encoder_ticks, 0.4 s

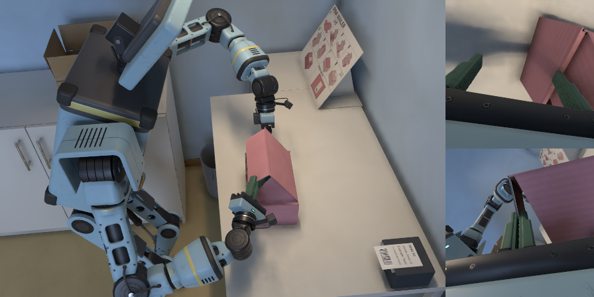R joints 27 31 -16 108 127 -53 -30, 434 -109 193, 21 96 20, 60 3 -80, 2. L joints 115 47 -113 105 97 -49 57, 483 169 92, 4 -38 -93, 7 -92 38, 110. Torso joints 438. Base. Camera 429 -1000 1172, -7 72 -69, 100 4 -5
2356,2395,1866,3278,3492,1440,1712,2,3354,2582,759,3244,3157,1493,2694,110,438,0,0,2048

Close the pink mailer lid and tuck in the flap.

2457,2603,1729,3424,3451,1664,2266,0,3357,2573,751,3241,3144,1485,2709,110,438,0,0,2048
